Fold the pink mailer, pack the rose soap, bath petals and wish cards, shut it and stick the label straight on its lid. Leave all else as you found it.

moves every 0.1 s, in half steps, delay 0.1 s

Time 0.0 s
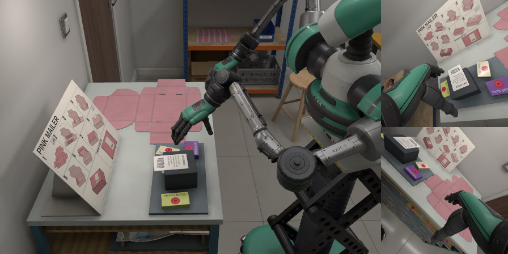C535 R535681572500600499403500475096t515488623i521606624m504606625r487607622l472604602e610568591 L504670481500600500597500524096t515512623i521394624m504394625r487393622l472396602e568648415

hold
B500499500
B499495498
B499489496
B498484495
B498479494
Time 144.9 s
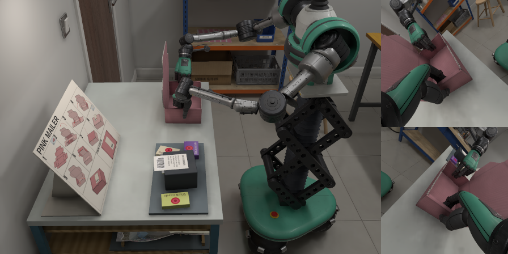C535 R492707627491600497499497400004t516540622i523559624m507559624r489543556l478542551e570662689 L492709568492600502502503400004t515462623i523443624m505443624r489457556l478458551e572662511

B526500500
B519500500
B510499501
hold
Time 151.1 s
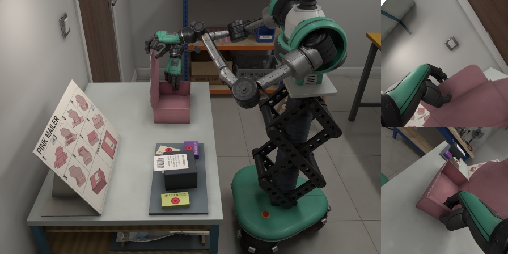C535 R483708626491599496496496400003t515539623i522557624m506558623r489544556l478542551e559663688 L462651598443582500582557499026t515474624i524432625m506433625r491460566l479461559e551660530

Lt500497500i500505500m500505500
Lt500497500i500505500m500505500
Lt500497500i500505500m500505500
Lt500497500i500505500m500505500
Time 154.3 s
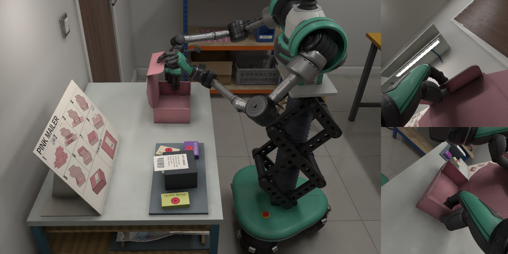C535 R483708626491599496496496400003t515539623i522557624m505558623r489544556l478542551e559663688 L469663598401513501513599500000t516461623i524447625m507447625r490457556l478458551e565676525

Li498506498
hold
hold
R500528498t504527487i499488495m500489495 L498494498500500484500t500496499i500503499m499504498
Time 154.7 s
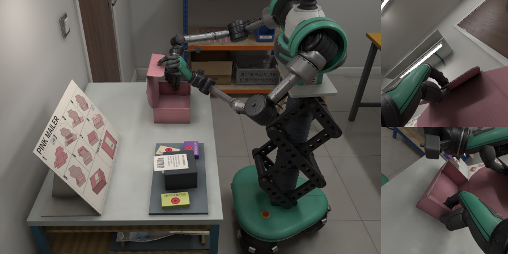C535 R483708626491599496496496400003t515539623i522557624m505558623r489544556l478542551e559663688 L469665598400506501506600500000t516462623i523448625m507448625r490457556l478458551e565676527

R500524498t503519492i499492497m500492497 L502480498499500469500t500499500i501500500m500501500
R502522498t501507498i499497499m500497499 L507470497501500461500t500501500i500499500m500499500
R502518498t500499500i499500500m499500500 L509468498501500461500t500500499
R502514498i500501500m500501500 L510466500501500461500t500501500
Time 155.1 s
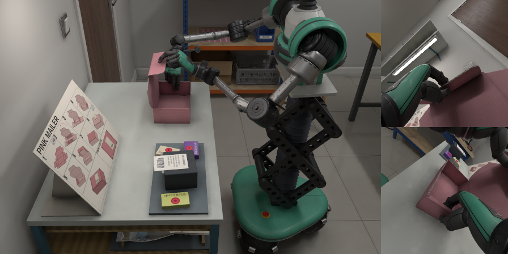C535 R483708626491600496496496400006t514537623i522558624m506558623r489544555l478542551e559663688 L471660597404529501529596500002t516463623i524446625m507446625r490457556l478458551e567677523

R502504498 L512464501501500461500t500501500e489488495
R506476499t500501499i500501500m500501500 L522456501500500463500t500506501i500494500m500494500
R509444498t501499499i500503500m500503500 L531452497500500465500t500503500i500495500r500501502l500501501
R510420500t501490501i500511501m500510501r500498503l500500502 L537456480497504467500t500508500i500490500m500490500r500500503l500500503
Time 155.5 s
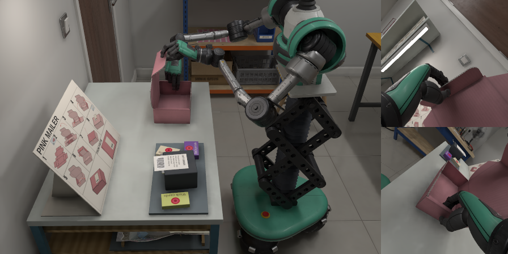C535 R483705626492600497496497400009t514536623i523559624m506560624r489543556l478542551e559663689 L474654597414551501551586500008t516466624i523443625m507443625r490457556l478458551e565675522

R512422503498502500500t501488501i501510501m500510501r500499503l501498505 L536470457497510467500t500503500i500496500m500496500r500502505l500502505
R502432517495514495500t500491501m500506501r501498506l501497506 L521494425494516470500t500508500i500492500m499493500r500501503l500501503e519468416
R491442533490526490500t500496501i501501500m500501501r500499504l501499503 L504518400494522472500t500505500i500496500m499496500r500503504l501502504e539458390
R484448544487532487500r500500504l500500502 L495528388494524472500t500510500i500492500m499492500r500502504e554446381
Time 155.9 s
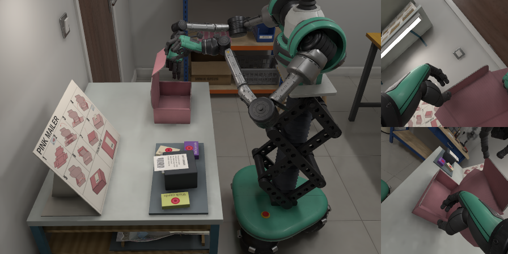C535 R485690628494600495489494401030t515525624i523569625m506570625r490541561l478540556e559659693 L481650587427568505568573492023t515473624i523435625m507435625r490459561l478460556e566671514

R486450544486532489500r500500502l500500502 L494530390496524472500t500504501i500497501m500497501l501501503e559436386
R488450544486532489500m501500500r500500502 L498530391496524472500t500508501i500492501m500493501r500500502
R488452544487534487500r500500502 L498532391494524472500t500504500i500496500m500496500l500500501
R487454540487534487500r500500502l501500501 L498532393496520472500t500508500i500492499m500492500r500499501
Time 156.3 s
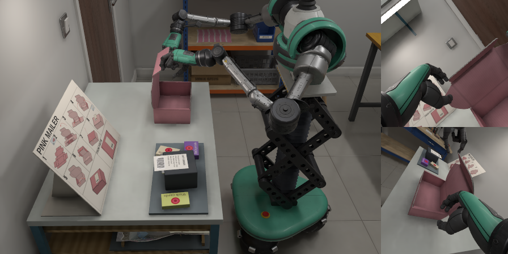C535 R482679637500599486466487407030t515524624i524569625m506569625r490541564l478540558e561656698 L480657564443581514578558476039t515481625i524427626m506428626r490460565l479461559e577658490

R485460531486532489500r500499501 L499536397498510473500t500502500i500499500m500499500
R484468527486532489500r500499501e512488519 L504544417502494474500t500506500i500495500m500495500r500500501
R484472523486534489500l500499501 L509550443503478476500t500503500i500498500m500497500
R485474519486534489500 L511552468504468480500t500508500i500492500m500491500
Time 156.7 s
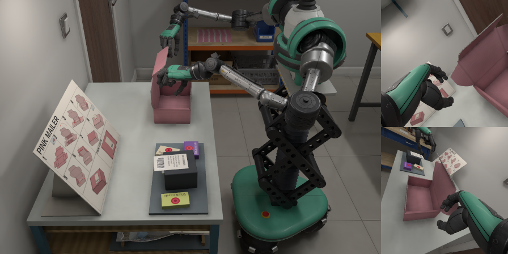C535 R479671643504597475444482419030t515524625i524569625m507569625r490540566l479540559e563654702 L481665545459590515586543474050t515487624i524422626m506422625r490460566l478461559e587646479

R486478515486532489500t500499500i500501500 L512548482505464485500t500509500i500490500m500490500
R484480515486532489500 L512542491505462487500t500506500i500492500
R485482513486534489500 L512538492505462489500t500499500i500499500m500499500
R483482511486534489500 L512538494503462488500t500501500i500499500m500499500
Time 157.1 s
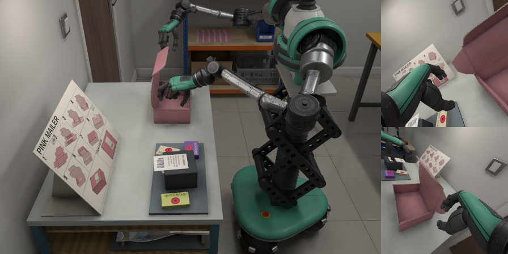C535 R476666645505593465425480437031t515524625i524570625m507569625r490540566l478539560e566653705 L484675541467594509594534498068t515495624i524412626m506412626r490460566l479461559e588649480

R483482511486532489500m500501500 L510536494502462490500t500501500
R485482511486532489500 L506534491502462490500e481524520
R486484509486532489500 L503532486504462491500
R486484509486534489500 L500528482504462491500
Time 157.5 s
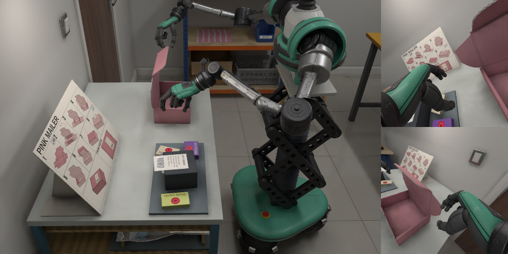C535 R473662647503589454411482459032t515523624i524570625m507570625r490540566l478539560e567652707 L486682539472596503593527525068t515495624i524412626m506412626r490460566l479461559e585655484

R486486507486534489500i500501500 L500530482505462489500
R484484507486532489500 L497526479503462488500
R484484507487532487500 L494524474503462488500m500499500
R486484507487532487500 L489522469504462491500
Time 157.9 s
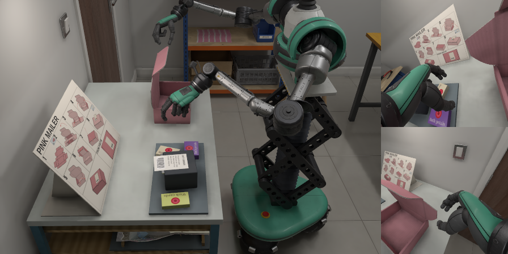C535 R469659648498583444402488486032t515523624i524571625m507570625r490540566l478539560e568651708 L485689534480598499583517553069t515495624i524412626m506411626r490460566l479461559e579661491

R486484507488534489500t500499500m500501500 L488520464504462491500
R486484507488534489500 L486518464502464490500
R486484507486532489500 L484516462503464488500
R486484507486532489500 L483514459505462489500
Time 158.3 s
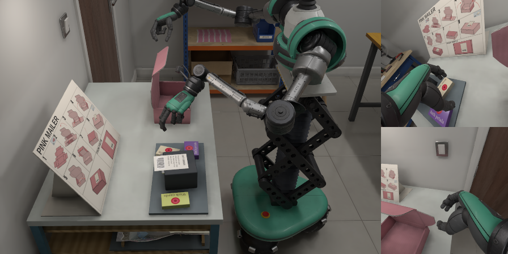C535 R466656650491579439400495508033t515523624i524571625m507571625r490540566l478539560e568651708 L483693527487599498569511571069t515495624i524412626m506411625r490460566l479461559e576663495

R486484507488532489500 L481514457504462491500
R491490502492520492500 L479514456504462491500
R498496500497508497500 L479516456504462491500e466492525
L481514457502464490500
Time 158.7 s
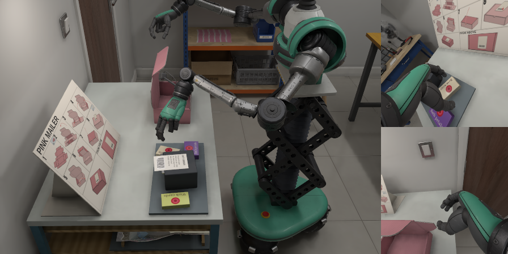C535 R464653650485574435403503525033t515523624i524571625m507571625r490540566l478539560e567650708 L479696518495600499548503588069t515495624i524412626m506411625r490460566l479461559e569663501

L483512459502466490500
L489508475501478494500
hold
hold
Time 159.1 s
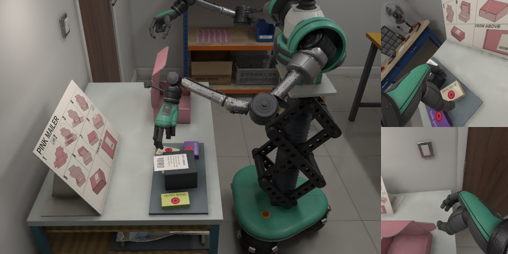C535 R464653650485575435403503526033t515523624i524571625m507571625r490540566l478539560e567650708 L476698512501600500530500596069t515495624i524412626m506411625r490460566l479461559e563661506

hold
R500500500
hold
L502498500
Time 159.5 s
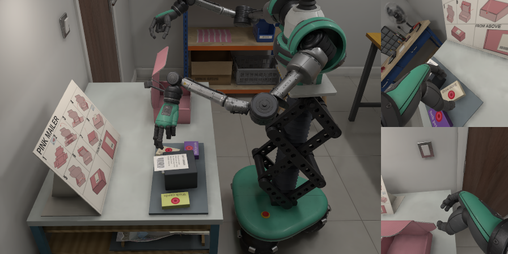C535 R464653651485575435403503526033t515523624i524571625m507571625r490540566l478539560e567650708 L476698512500600500530500595069t515495624i524412626m506411625r490460566l479461559e563662506

L504496501
hold
hold
hold
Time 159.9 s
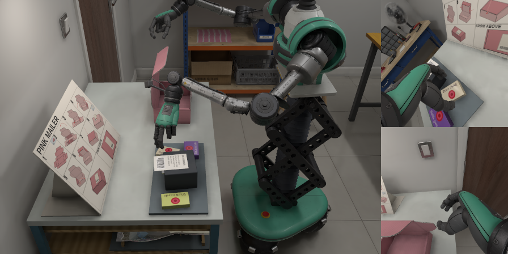C535 R464653650485575435403503526033t515523624i524571625m507571625r490540566l478539560e567650708 L477698512500600500530500595069t515495624i524412626m506411625r490460566l479461559e564662505

L500524500
L500548500
L502560500
L500554498
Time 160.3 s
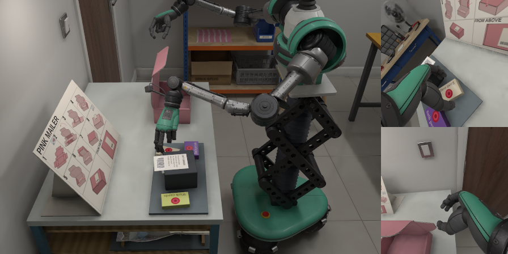C535 R464653650485575435403503526033t515523624i524571625m507571625r490540566l478539560e567650708 L477704512500600500530500595069t515495624i524412626m506411625r490460566l479461559e564663506

L502544498
L500530500
L500516502
hold
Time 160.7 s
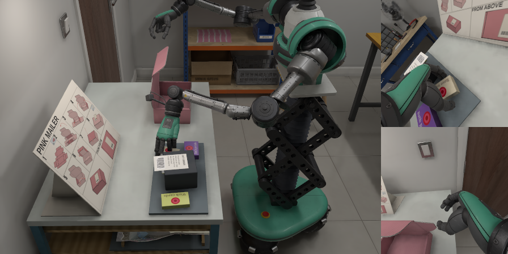C535 R464653650485575435403503526033t515523624i524571625m507571625r490540566l478539560e567650708 L477712512500600500530500595069t515495624i524412626m506411625r490460566l479461559e565666508

hold
Lt500497500i500502500m500503500
Lt500495500i500504500m500505500
Lm500505500
Lt500496500i500504500m500505500
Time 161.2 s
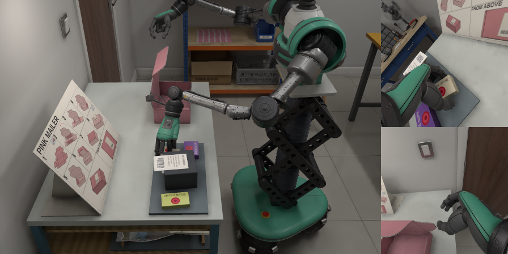C535 R464653650485575435403503526033t515523624i524571625m507571625r490540566l478539560e567650708 L477713512500600500530500595062t515492624i524414626m506414626r490460566l479461559e565666508

Lt500496500i500504500m500505500
Lt500496500i500504500m500505500
Lt500496500i500505500m500502500
Lt500496500i500505500m500499500
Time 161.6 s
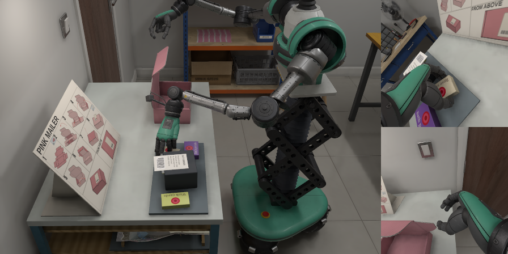C535 R464653650485575435403503526033t515523624i524571625m507571625r490540566l478539560e567650708 L477713512500600500530500595053t515488624i524419626m506420626r490460566l479461559e565666508

Lt500496500i500505500m500499500
L502500500t500501500i500501500m500501500
Lt500494499i500503499m500505499r500500499
Lt501487498i499506499m500508498r500500497l501499498
Lt501482497i499509499m500508498
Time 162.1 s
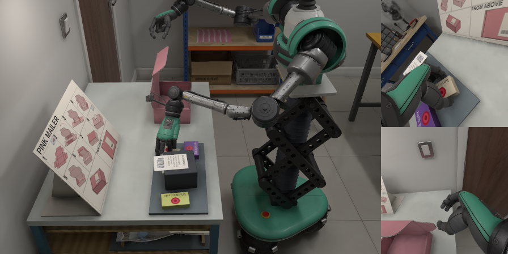C535 R464653650485575435403503526033t515523624i524571625m507571625r490540566l478539560e567650708 L477713512500600500530500595049t515485624i524422625m506421625r490460565l479461559e566666508

Lt501484498r500500497l501500497
Lt501483497i499510498m500509498r500500497l500500498
Lr500500497l500500498
Lr500500497l500500498
L500492500
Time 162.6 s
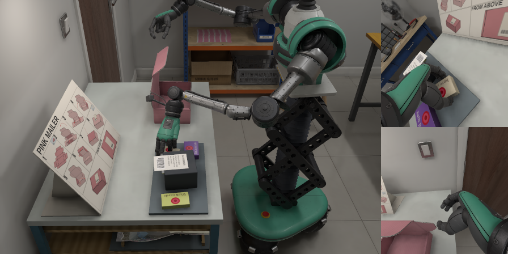C535 R464653650485575435403503526033t515523624i524571625m507571625r490540566l478539560e567650708 L477713512500600500530500595047t515484624i524423625m507422625r490460561l479460556e566666508

L500460500i499509499r500499497l500499498
L500424500
L501404506500502500500l500499498e489470483
L503408515500508500500r499499499l500499498
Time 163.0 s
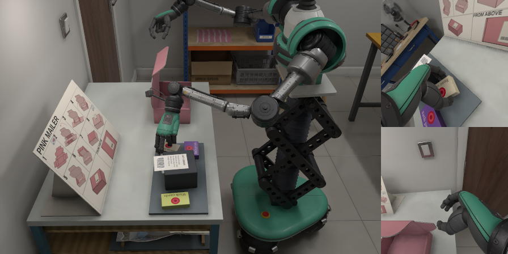C535 R464653650485575435403503526033t515523624i524571625m507571625r490540566l478539560e567650708 L477705512500600500530500595047t515484624i524422625m507422625r490459558l479460553e565664507

L507428532500520500500
L511452552500532498500
L513474562500538498500r500499499
L512490564500540500500
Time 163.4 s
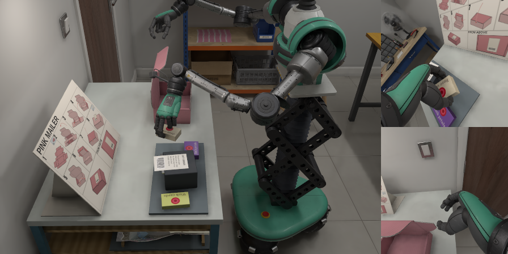C535 R464653650485575435403503526033t515523624i524571625m507571625r490540566l478539560e567650708 L478690520500600500545500589047t515484624i524422625m507422625r490459557l478459551e564661504

L512498564500540500500
L514500565502540500500
L514500565502540498500
L514500565500540498500e505500495
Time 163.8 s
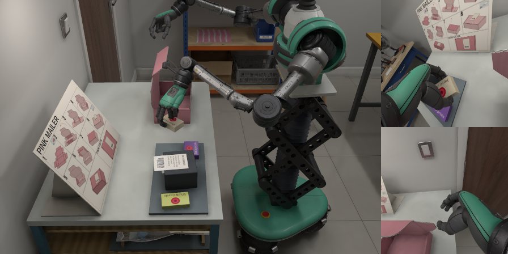C535 R464653650485575435403503526033t515523624i524571625m507571625r490540566l478539560e567650708 L481689531500600500566500575047t515484624i524422625m507422625r490458556l478459551e566662503

L512498564500540500500
L512498564502540500500
L514502565502540500500
L514500565500540500500
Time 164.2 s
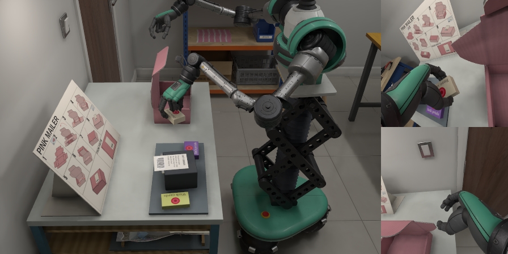C535 R464653650485575435403503526033t515523624i524571625m507571625r490540566l478539560e567650708 L484689547500600500587500550047t515484624i524422625m507422625r490458556l478459551e567663503

L512498564500540500500
L512498566502540500500
L513502571502540500500
L509502576500538500500
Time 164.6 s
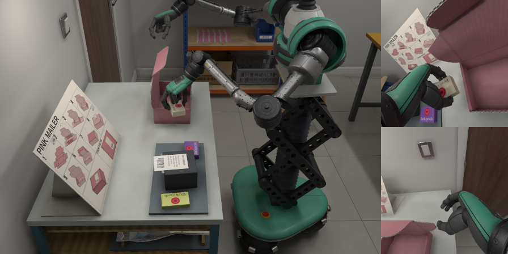C535 R464653650485575435403503526033t515523624i524571625m507571625r490540566l478539560e567650708 L486689558500600500596500527047t515484624i524422625m507422625r490458556l478459551e566664504

L504504583500534500500e477500528
L499508588500530500500
L490516590500518500500
L485518585502508500500
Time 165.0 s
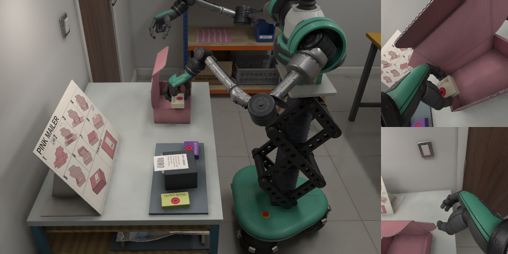C535 R464653650485575435403503526033t515523624i524571625m507571625r490540566l478539560e567650708 L487691575500600499600500502047t515484624i524422625m507422625r490458556l478459551e562664510

L488512555
L496502520
hold
hold
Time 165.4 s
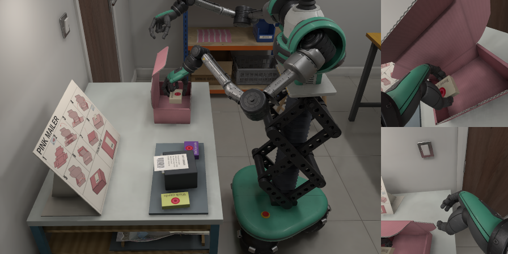C535 R464653651485575435403503526033t515523624i524571625m507571625r490540566l478539560e567650708 L485693587500600500600500498047t515484624i524422625m507422625r490458556l478459551e558666518

hold
hold
L489522502
L483546502
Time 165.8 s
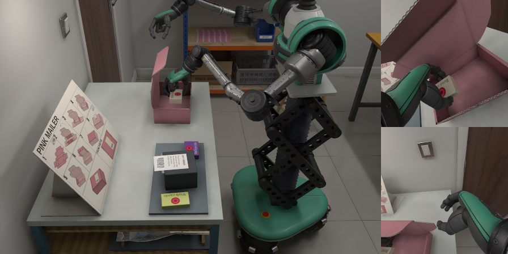C535 R464653650485575435403503526033t515523624i524571625m507571625r490540566l478539560e567650708 L485693587500600500600500498047t515484624i524422625m507422625r490458556l478459551e559666518

L485560501
L492560498
L496560499
L498556500
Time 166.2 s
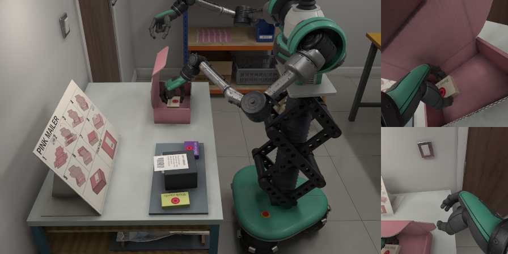C535 R464653650485575435403503526033t515523624i524571625m507571625r490540566l478539560e567650708 L482704587500600500600500498047t515484624i524422625m507422625r490458556l478459551e560669520

L500544500e506506501
L500530500t501487498i500507499m499506499r500499500
L500514500t500496500i500502500m500502500
Lt500501500i500499500m500499500r500501500
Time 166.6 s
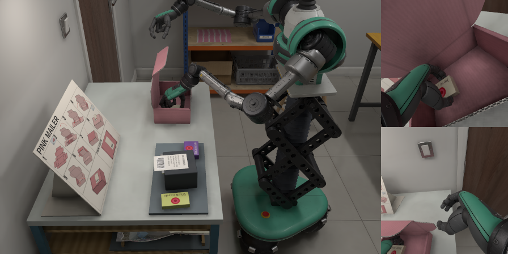C535 R464653651485575435403502526033t515523624i524571625m507571625r490540566l478539560e567650708 L482714587500600500600500498047t515484624i524422625m506422625r490458556l478459551e562670521

Lt500501500i500499500r500501500
Lt500502500i500498500m500498500
Lt500502500i500498500m500498500
Lt500505500i500494500m500494500r500500501l500501501
Lt500505500m500495500r500502503l501502503
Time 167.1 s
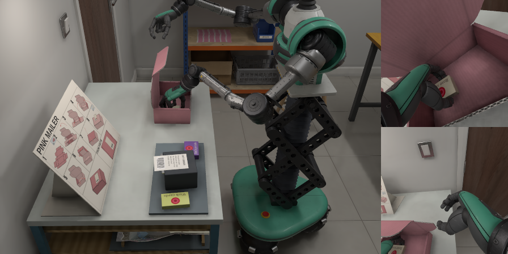C535 R464653651485575435403503526033t515523624i524571625m507571625r490540566l478539560e567650708 L482715587500600500600500498053t515487624i524419625m506419625r490458556l478459551e562671521

Lr500501506l501502505
Lr500501504
Lr500500503
Lr500500502l500500502
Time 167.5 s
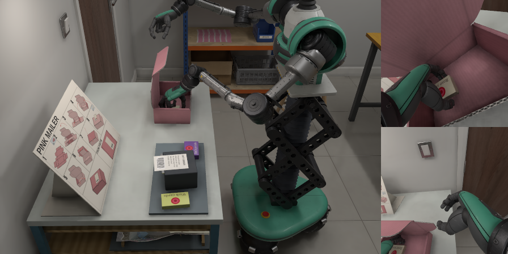C535 R464653650485575435403503526033t515523624i524571625m507571625r490540566l478539560e567650708 L482714587500600500600500498062t515492624i524415625m506415625r490460562l479461556e562671521

Lr500500502
Lr500500502l500500502
Lr500500502l500500502
L500492500r500500502
L500460500
L502426498
L508406500
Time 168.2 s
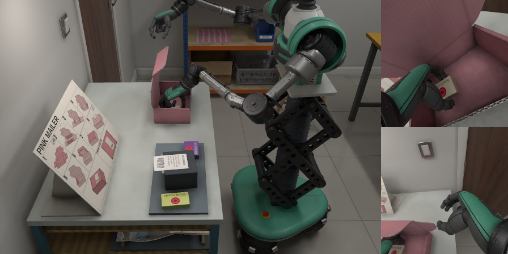C535 R464653650485575435403503526033t515523624i524571625m507571625r490540566l478539560e567650708 L482709587500600500600500498062t515492624i524415625m506415625r490460566l478461559e561669520

L515408495t500501500i500499500m500499500
L522422476
L528440451t500502500i500498500m500498500
L522464419e525482434
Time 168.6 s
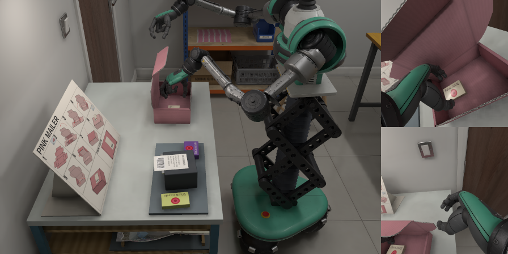C535 R464653651485575435403503526033t515523624i524571625m507571625r490540566l478539560e567650708 L485692584499600500600501498064t515493624i524414625m506414625r490460566l478461559e560665515

L513484396498498498500t500502500i500498500m500498500e538480423
L510496385e549480421
L510498385t500502500i500498500m500498500e555478422
Re501494504 L512502386
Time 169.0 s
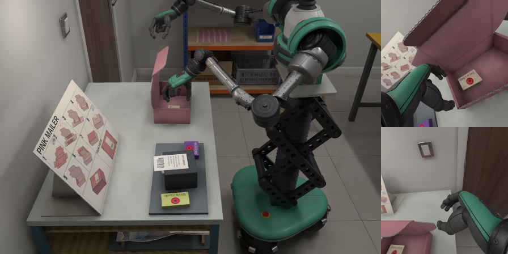C535 R464653650485575435403503525033t515523624i524571625m507571625r490540566l478539560e567650708 L488689566500600500600500499067t515494624i524412625m506412625r490460566l478461559e567662503

L515504389500498500500t500502500i500498500m500498500
L521510396
L529518406
L534522413
